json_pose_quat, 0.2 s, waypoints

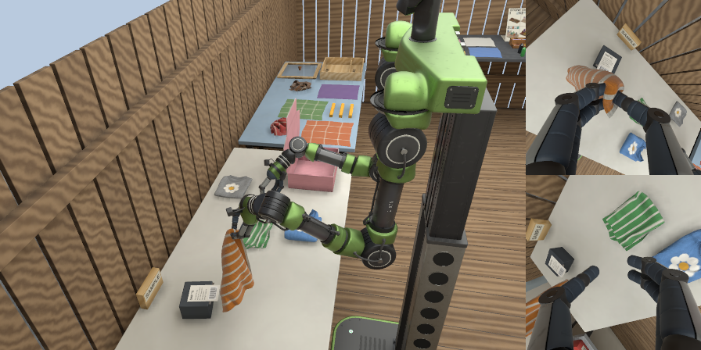R 534 -148 267, 34 21 -92, -51 -77 -37, 39, tips 0 -29 146, 12 28 147, -12 28 147. L 541 240 410, 53 -1 -85, 51 -80 32, 0, tips 0 4 142, 12 -8 144, -12 -7 144. Base. Camera 152 1161 1299, 24 -79 -56, -97 -24 -7
{"right": {"position": [0.534, -0.148, 0.267], "rotation": [0.156, -0.932, 0.298, -0.134], "gripper": 0.039, "thumb": [0.000, -0.029, 0.146], "index": [0.012, 0.028, 0.147], "middle": [-0.012, 0.028, 0.147]}, "left": {"position": [0.541, 0.240, 0.410], "rotation": [0.091, 0.912, 0.306, 0.259], "gripper": 0.000, "thumb": [0.000, 0.004, 0.142], "index": [0.012, -0.008, 0.144], "middle": [-0.012, -0.007, 0.144]}, "base": [0.000, 0.000, 0.000]}

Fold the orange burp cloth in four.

{"right": {"position": [0.532, -0.158, 0.260], "rotation": [0.179, -0.929, 0.297, -0.126]}, "left": {"position": [0.547, 0.204, 0.431], "rotation": [0.105, 0.898, 0.327, 0.276], "thumb": [0.000, -0.011, 0.133], "index": [0.012, 0.007, 0.137], "middle": [-0.012, 0.007, 0.137]}}
